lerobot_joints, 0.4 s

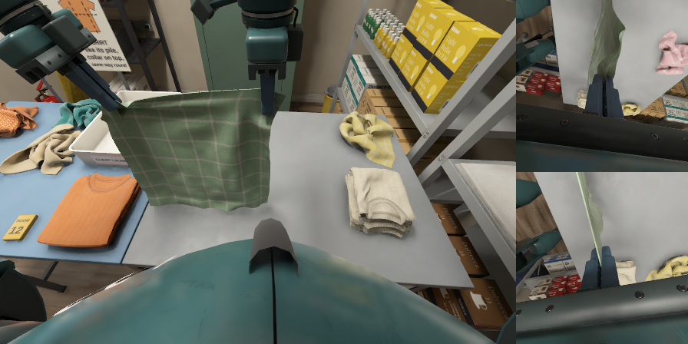R joints 113 12 -91 89 112 -96 -13, 416 3 1144, 0 -4 -100, 100 1 0, 2. L joints 121 68 -104 103 123 -89 -53, 416 278 1143, 0 -38 -93, 100 0 0, 2. Torso joints 428. Base. Head 3 51. Camera 105 4 1350, 63 3 -78, 5 -100 0
{"right_j1.pos": 113.1, "right_j2.pos": 12.3, "right_j3.pos": -91.1, "right_j4.pos": 89.1, "right_j5.pos": 112.0, "right_j6.pos": -96.4, "right_j7.pos": -12.9, "right_grip.pos": 2, "left_j1.pos": 121.5, "left_j2.pos": 68.1, "left_j3.pos": -104.3, "left_j4.pos": 103.4, "left_j5.pos": 122.5, "left_j6.pos": -88.7, "left_j7.pos": -53.2, "left_grip.pos": 2, "t1.pos": 428.0, "forward.pos": 0.0, "left.pos": 0.0, "turn_left.pos": 0.0, "pan.pos": 3.0, "tilt.pos": 51.1}

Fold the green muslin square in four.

{"right_j1.pos": 113.5, "right_j2.pos": 9.1, "right_j3.pos": -92.3, "right_j4.pos": 76.7, "right_j5.pos": 106.0, "right_j6.pos": -96.5, "right_j7.pos": -22.9, "right_grip.pos": 0, "left_j1.pos": 120.8, "left_j2.pos": 60.1, "left_j3.pos": -105.3, "left_j4.pos": 90.9, "left_j5.pos": 121.3, "left_j6.pos": -85.4, "left_j7.pos": -58.9, "left_grip.pos": 1, "t1.pos": 427.7, "forward.pos": 0.0, "left.pos": 0.0, "turn_left.pos": 0.0, "pan.pos": 3.0, "tilt.pos": 51.1}
